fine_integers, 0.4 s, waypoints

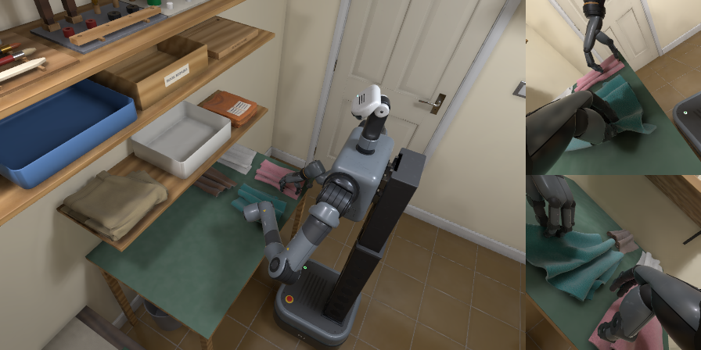R 347 -152 68, 1 -1 -100, 99 16 0, 60, tips 16 8 123, 27 85 125, 6 85 124, -16 85 121. L 387 86 41, 0 -3 -100, -14 99 -3, 0, tips 16 -51 121, 25 -66 125, 6 -69 123, -14 -60 120. Base. Camera -8 998 1365, 29 -64 -71, -88 -47 7
34727,-15194,6791,20303,23811,-94,6006,1644,846,12342,2706,8517,12462,560,8486,12436,-1604,8538,12076,38714,8553,4119,-2271,31305,-458,0,1559,-5103,12065,2519,-6556,12487,560,-6940,12341,-1375,-5991,11978,0,0,0

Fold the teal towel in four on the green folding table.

34749,-15189,6759,20303,23809,-100,6037,1657,851,12344,2670,8535,12471,560,8557,12403,-1637,8541,12073,39463,13723,4317,-2268,31335,-428,0,2102,-7420,10709,2339,-4482,11737,560,-6301,12110,-1389,-5960,11970,1,0,-2
